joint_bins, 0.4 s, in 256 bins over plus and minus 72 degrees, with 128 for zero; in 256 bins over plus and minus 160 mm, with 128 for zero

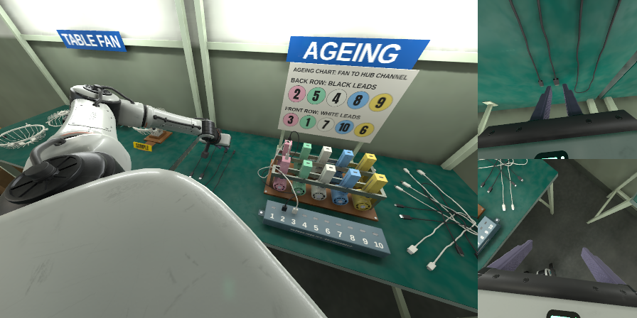R joints 149 74 -129 126 -82 92 -108, 385 -353 282, 24 -11 -97, -42 -91 0, 128. L joints 94 89 -125 95 42 -40 -104, 462 640 49, 49 39 -78, -63 78 0, 28. Torso joints 385. Base. Head 52 42. Camera 121 66 561, 45 59 -67, 79 -61 0

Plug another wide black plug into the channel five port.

128 128 128 128 128 128 128 255 120 118 125 117 125 138 138 56 128 128 128 128 128 128
